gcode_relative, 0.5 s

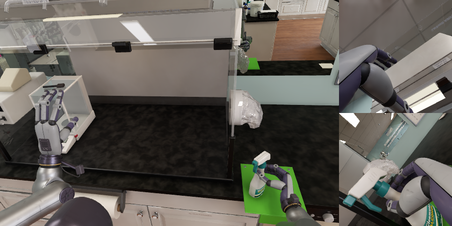R 563 -398 147, 65 76 -1, 76 -65 1, 24, tips 17 30 136, 24 70 137, 5 71 138, -14 79 133. L 451 265 522, 96 -5 27, 27 -1 -96, 106, tips 17 12 136, 28 -115 137, 6 -116 138, -18 -116 134. Camera -121 -176 896, 81 16 -56, 13 -99 -9

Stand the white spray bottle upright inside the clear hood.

T1 G91 G1 X-2.5 Y1.6 Z15.2 A0.0 B-0.1 C-0.2 S7.1
T1 M100 (thumb) 2.0 15.9 -7.3
T1 M100 (index) -1.3 -10.2 -3.8
T1 M100 (middle) 0.0 -6.0 -1.8
T1 M100 (ring) 0.3 -5.2 -0.7
